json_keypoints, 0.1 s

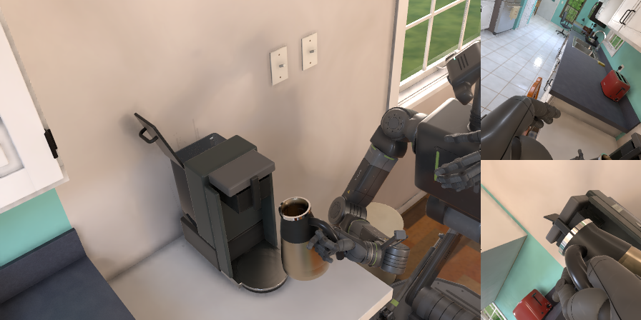R 530 -112 228, 99 -4 14, -9 -94 34, 0, tips 34 82 87, 20 66 127, 5 40 64, -8 35 60, -18 21 74. L 324 63 499, 35 -83 -43, -90 -42 8, 96, tips 15 12 123, 21 -106 124, 4 -106 125, -13 -107 122, -28 -104 102. Camera 1113 455 1115, -46 -66 -59, -77 63 -10
{"right": {"points": [411.9, -106.8, 210.2, 531.4, -102.7, 224.2, 529.6, -121.4, 231.0], "thumb": [33.6, 81.6, 86.7], "index": [19.9, 65.9, 127.0], "middle": [5.5, 40.0, 64.4], "ring": [-7.7, 35.0, 59.9], "little": [-18.5, 21.3, 73.9]}, "left": {"points": [281.7, 162.2, 551.2, 271.4, 38.1, 503.7, 376.1, 87.1, 494.5], "thumb": [15.0, 12.0, 123.1], "index": [21.1, -105.6, 124.2], "middle": [4.0, -106.2, 125.3], "ring": [-12.6, -106.9, 121.5], "little": [-28.2, -104.4, 102.2]}}

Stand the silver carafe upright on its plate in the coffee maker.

{"right": {"points": [432.3, -114.3, 183.5, 551.4, -101.7, 195.6, 551.0, -120.3, 202.8], "thumb": [30.0, 86.4, 79.5], "index": [22.4, 64.2, 126.9], "middle": [5.5, 39.3, 64.1], "ring": [-8.7, 37.0, 52.9], "little": [-17.9, 21.4, 73.9]}, "left": {"points": [280.9, 162.3, 551.6, 270.6, 38.2, 504.0, 375.3, 87.2, 494.8]}}
